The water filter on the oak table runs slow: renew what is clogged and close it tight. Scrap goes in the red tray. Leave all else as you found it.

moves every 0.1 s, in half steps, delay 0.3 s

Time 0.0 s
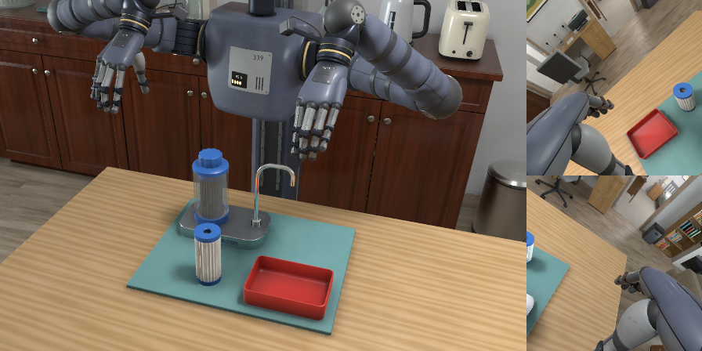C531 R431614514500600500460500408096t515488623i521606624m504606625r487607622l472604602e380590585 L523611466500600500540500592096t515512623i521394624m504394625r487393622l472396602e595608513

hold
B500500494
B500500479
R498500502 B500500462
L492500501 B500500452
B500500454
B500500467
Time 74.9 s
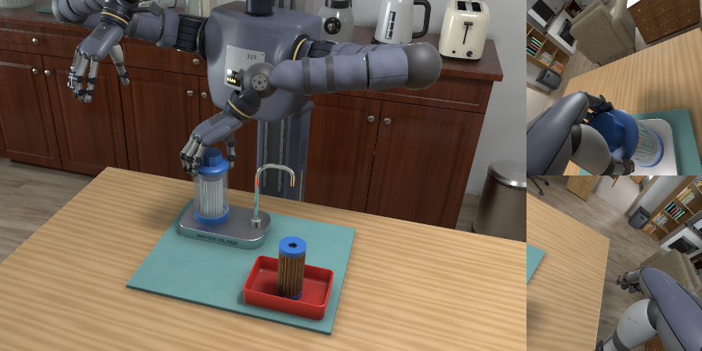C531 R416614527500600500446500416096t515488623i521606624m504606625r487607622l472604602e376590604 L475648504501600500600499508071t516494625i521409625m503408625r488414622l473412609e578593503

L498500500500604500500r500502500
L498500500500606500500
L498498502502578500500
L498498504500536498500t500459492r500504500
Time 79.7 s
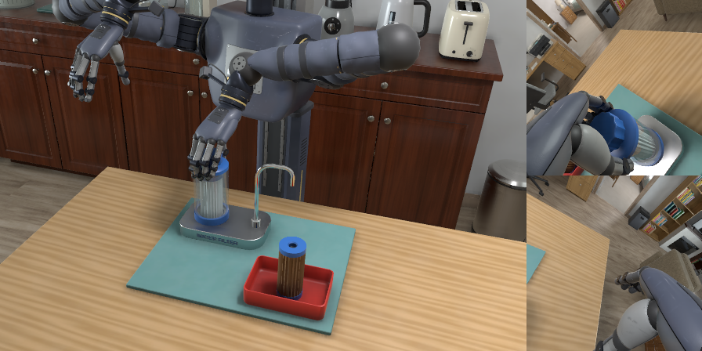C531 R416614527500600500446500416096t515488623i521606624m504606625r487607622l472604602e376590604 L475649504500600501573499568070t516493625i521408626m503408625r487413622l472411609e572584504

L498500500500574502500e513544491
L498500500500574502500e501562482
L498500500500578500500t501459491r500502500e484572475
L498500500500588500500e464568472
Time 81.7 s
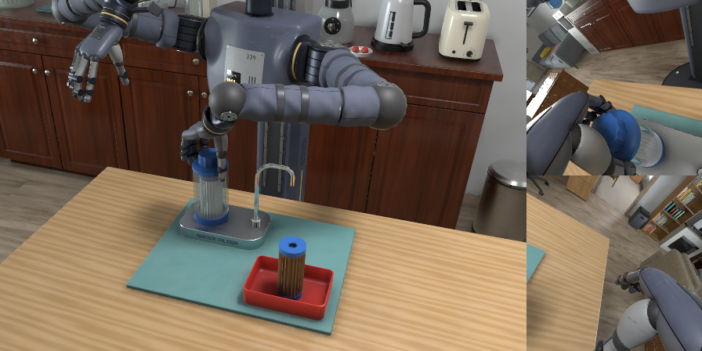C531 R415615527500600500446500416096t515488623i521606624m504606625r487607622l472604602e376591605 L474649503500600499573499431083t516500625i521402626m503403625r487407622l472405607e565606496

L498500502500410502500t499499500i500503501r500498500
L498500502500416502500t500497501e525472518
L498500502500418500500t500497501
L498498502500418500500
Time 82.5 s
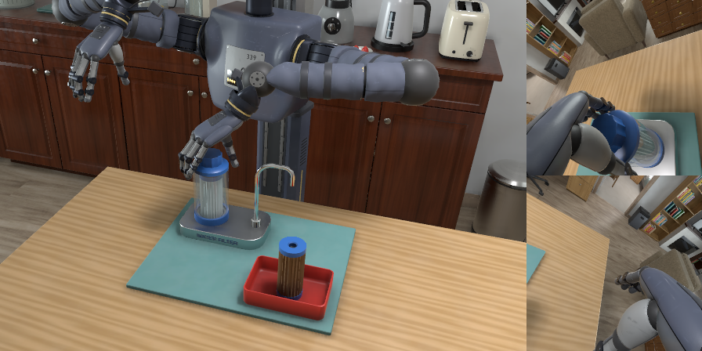C531 R416614527500600500446500416096t515488623i521606624m504606625r487607622l472604602e376590604 L475649504500600500589500546094t515508624i521399626m504398625r487398622l472399604e576595502

L496500500500396500500e390454489
L496500500500390498500
L498500498500388498500e380468502
L498502500500390498500e389462515
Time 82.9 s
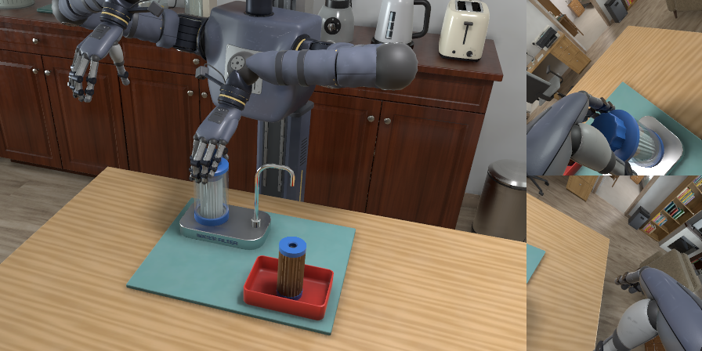C531 R416614527500600500446500416096t515488623i521606624m504606625r487607622l472604602e376590604 L474649504499600501536500593094t515507624i521399626m504398625r487398622l472399604e559586499

L500500500500390496500e396448531
L500498500500400496500e415448537
L500498502500440498500
hold
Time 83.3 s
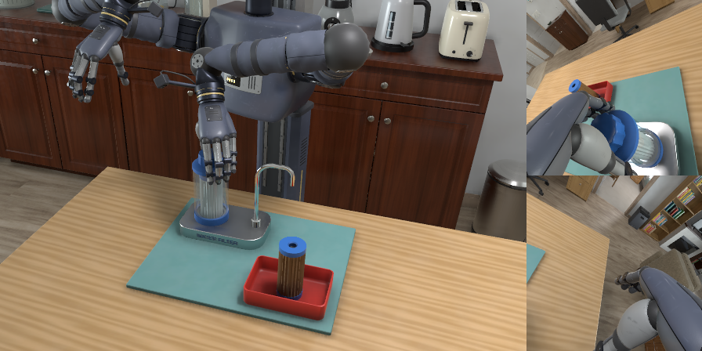C531 R416614527500600500446500416096t515488623i521606624m504606625r487607622l472604602e376590604 L474649503499600500456500590094t515507624i521399626m504398625r487398622l472399604e535577502

L502502500502496500500
hold
hold
L500498502500502498500t500496500i500503500m500505500r500504500l500504502
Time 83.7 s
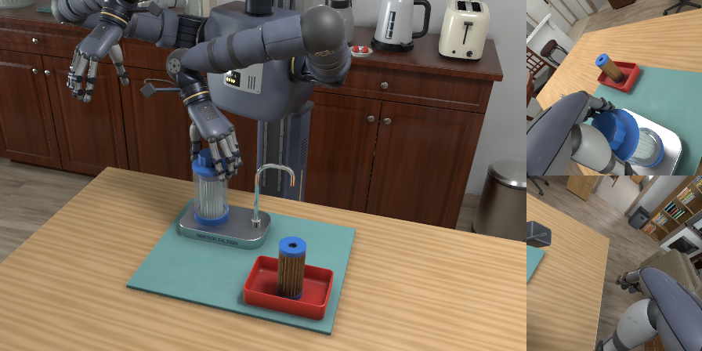C531 R416614527500600500446500416096t515488623i521606624m504606625r487607622l472604602e376590604 L474649503500600500433500574094t515507624i521399626m504398625r487398622l472399604e529574505

L500498500500504500500t500489500i500510500m500512500r500511500l500510504
L500500500500514500500i500510499m500512500r500511500l500509504
L502500500500530500500t500491499m500512500r500511500l500507503e516492501
L500500502500562500500t500494500i500497500m500501500r500505500l500507502
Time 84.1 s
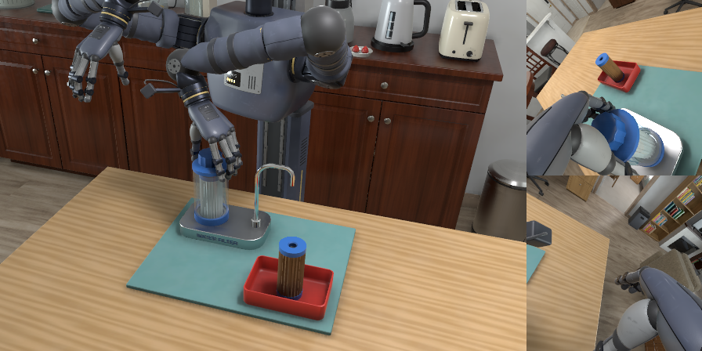C531 R416614527500600500446500416096t515488623i521606624m504606625r487607622l472604602e376590604 L474648503500600500434500575083t515502625i521404626m504404625r487403622l472404606e530574505

L498500504500590500500t500486500i500506501m500503500r500501500l500502500
L500500504500602500500t501470498i500516501m500507500e589508490
L502500502500604502500t502459494i500524500m501514499r500506500
L502500500500604502500e611530495
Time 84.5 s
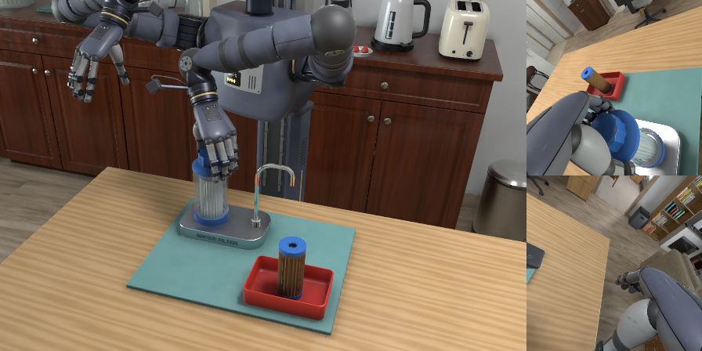C531 R416614527500600500446500416096t515488623i521606624m504606625r487607622l472604602e376590604 L474649504501600500472500596074t516495624i521406626m503407625r487412622l472413609e538573504

L502500500500602500500t502460492i499525499m501516498r501507499l501502501
L502500500500600500500t502459491
L500500500500596500500r501506499e590546508
L500500500500588500500i499523499
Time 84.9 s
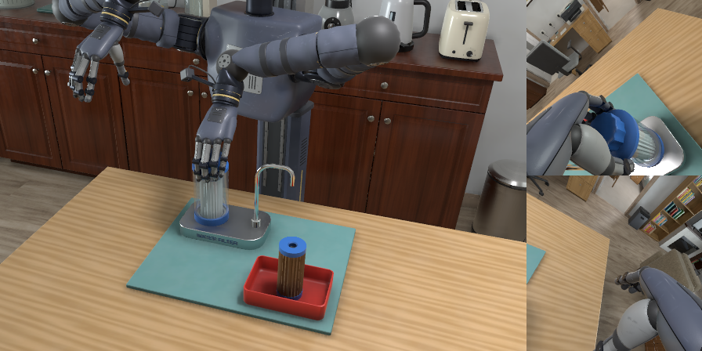C531 R416614527500600500446500416096t515488623i521606624m504606625r487607622l472604602e376590604 L474649504500600500548500588071t516494625i521408626m503408625r487414622l472411609e561579503

L500502500500582500500
L500502500500578502500t501458492r501504500
L500502500500576502500
L500504500500574500500e501548486
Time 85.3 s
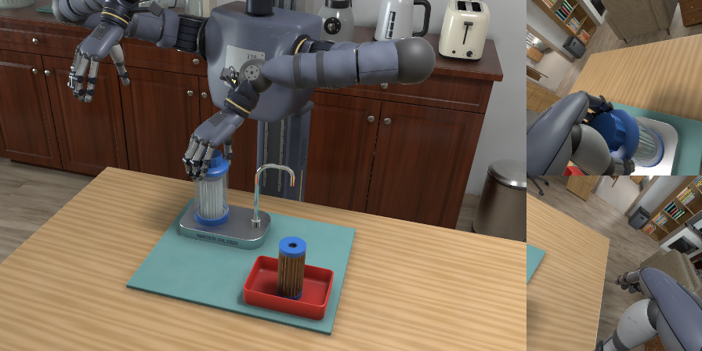C531 R416614527500600500446500416096t515488623i521606624m504606625r487607622l472604602e376590604 L475649504500600500595500532070t516494625i521409626m503409625r487415621l473413610e576588504

L500504500500576500500e485558479
L500506500500578500500
L500506500500576500500
L500504502500568500500t498458492m502513499
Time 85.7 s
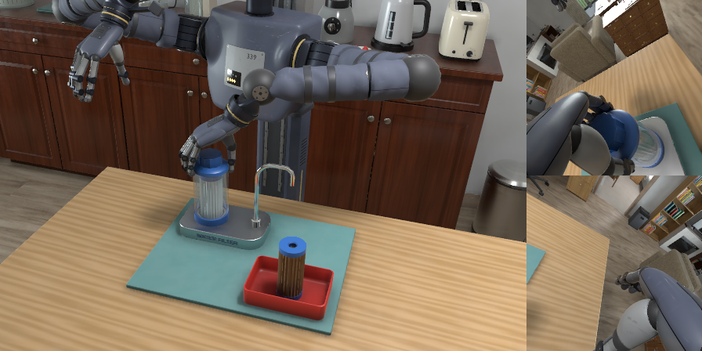C531 R416614527500600500446500416096t515488623i521606624m504606625r487607622l472604602e376590604 L475649503500600500599500484070t517494625i521409626m503409625r487415621l473413610e577598502

L500504502500556500500t495458492r500501500
L500504502500542498500
L500504504500530498500t493458491r501499500e476500492
L502504504500518500500t488458491
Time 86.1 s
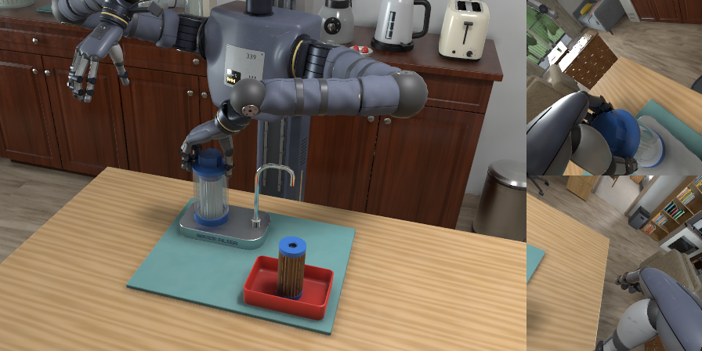C531 R416614527500600500446500416096t515488623i521606624m504606625r487607622l472604602e376590604 L475649503499600500578500438070t523494625i520409625m502410625r487416622l473413610e570603498

Lt485458491r501500500
Lt483459491i503524499m504512499r500503500
Lt482459491
L502504506500506498500t491474497i502514500m502508499r500501500
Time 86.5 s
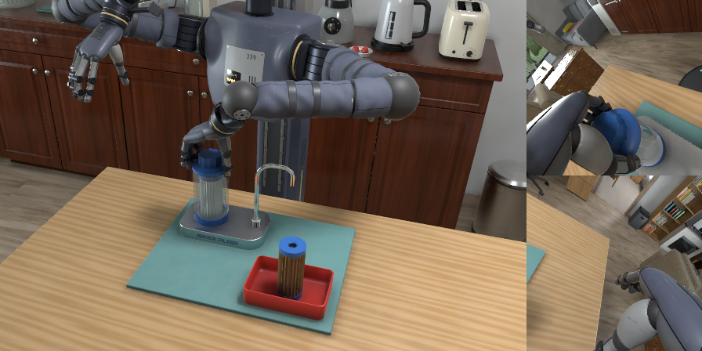C531 R416614527500600500446500416096t515488623i521606624m504606625r487607622l472604602e376590604 L475649503499600500574500433069t525493625i518408625m502411625r488415622l473413610e568602497

L502502506500500498500t498496500i500502500m500501500r500499500
L502500504502496500500t500501500i500499500m500499500r500498500l500499500
L502496504500496500500t501502500i500497500m500497500r500497500l500498500
L502486502500496500500t501502500i500496500m500496500r500496500l500496499
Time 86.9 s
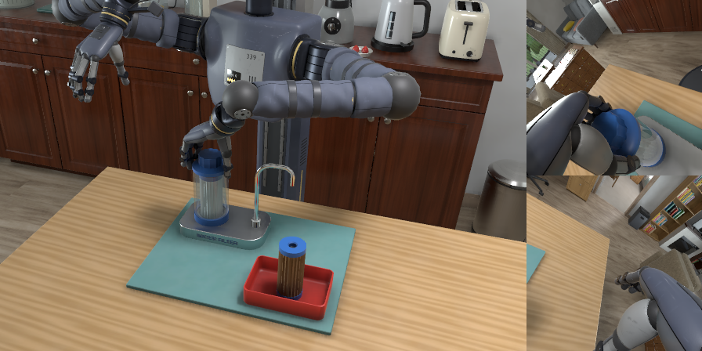C531 R416614527500600500446500416096t515488623i521606624m504606625r487607622l472604602e376590604 L475649503500600500576500435071t525494624i518408625m502410625r488415622l473413610e568602497

L502466502500496500500t499506500i500494500m500494500r500491500l500494498
L502446500500488500500t494514499i501490499m501487500r500488500l500489496
L504426500500470498500t493515498i502492499m502488500r500486500e519464513
L516416495500454498500t493509499l500492496e537458522
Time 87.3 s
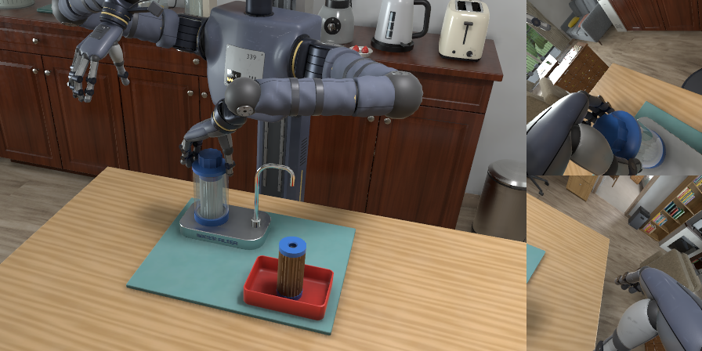C531 R416614527500600500446500416096t515488623i521606624m504606625r487607622l472604602e376590605 L475646503499600500578500438081t525499624i518402625m501405625r488410622l473408608e570601498

L541420487500444500500i502499500r500493500l499493496e562468534
L563432480500440500500t497499500m501500500
L578440477500438500500
L582446475500438500500
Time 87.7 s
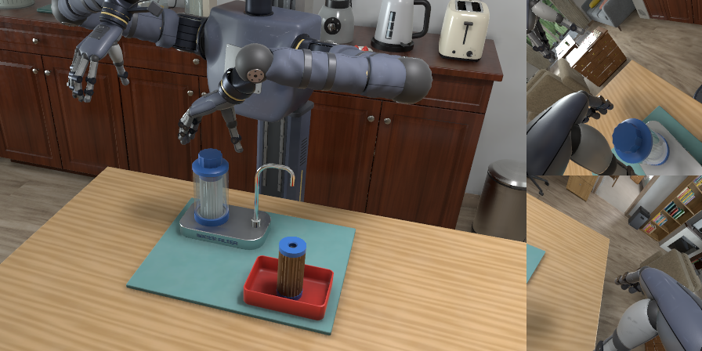C531 R416614527500600500446500416096t515488623i521606624m504606625r487607622l472604602e376590605 L479629502500600500594500465096t517514622i520394624m503394625r488395622l473399604e578594503

L580450473500440500500
L574454477500446498500
L559464482500456498500
L541476487500470498500
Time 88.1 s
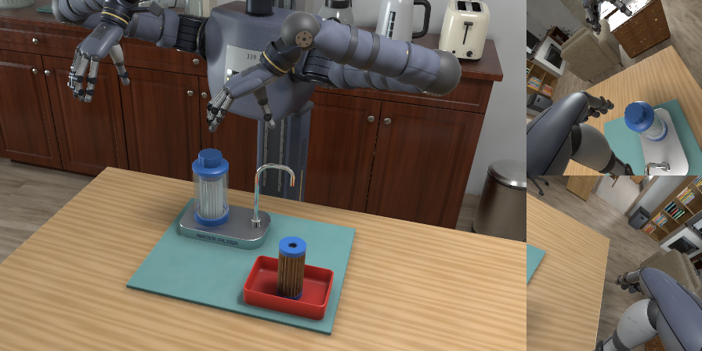C531 R416614527500600500446500416096t515488623i521606624m504606625r487607622l472604602e376590604 L496617496499600500599501511096t515513623i521394624m504394625r488393622l473399604e594596512

L518488493500486498500
hold
hold
hold
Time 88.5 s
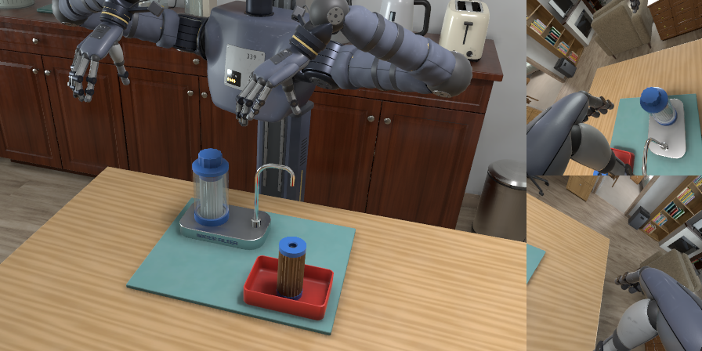C531 R416614527500600500446500416096t515488623i521606624m504606625r487607622l472604602e376590604 L506611494500600500594500534096t515512623i521394624m504394625r488393622l473399604e599597516

L500500500
hold
hold
L500500500
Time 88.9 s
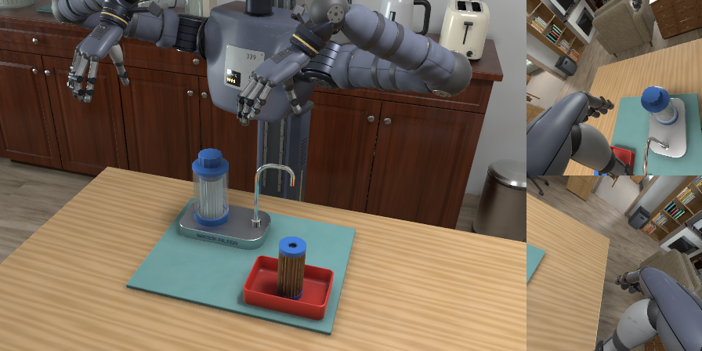C531 R416614527500600500446500416096t515488623i521606624m504606625r487607622l472604602e376590604 L506611493500600500594500534096t515512623i521394624m504394625r488393622l473399604e599597516

hold
hold
hold
hold
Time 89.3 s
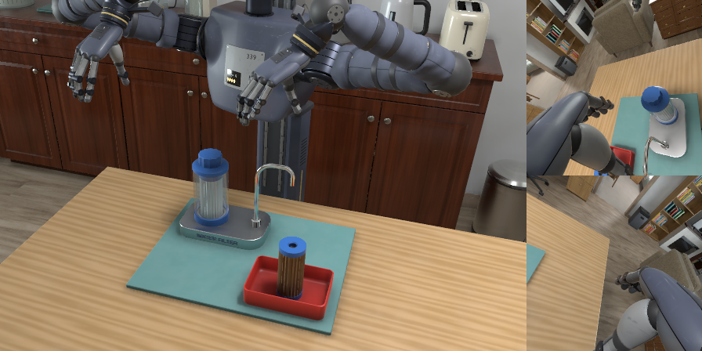C531 R416614527500600500446500416096t515488623i521606624m504606625r487607622l472604602e376590604 L506611493500600500594500534096t515512623i521394624m504394625r488393622l473399604e599597516

hold
hold
hold
hold
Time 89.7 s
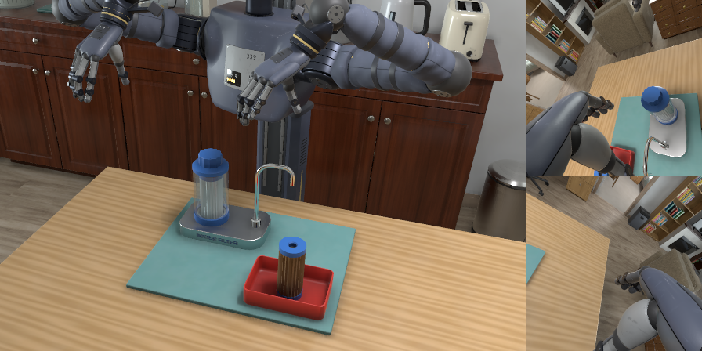C531 R416614527500600500446500416096t515488623i521606624m504606625r487607622l472604602e376590604 L506611493500600500594500534096t515512623i521394624m504394625r488393622l473399604e599597516

done
